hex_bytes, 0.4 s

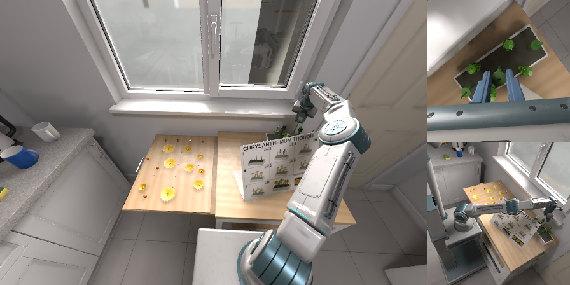R 501 546 713, 19 95 23, 80 -1 -60, 23. Base. Head 3 46. Camera 769, 0 72 70, 100 0 0

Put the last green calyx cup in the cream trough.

8147FE863800800800FFF800800800800800
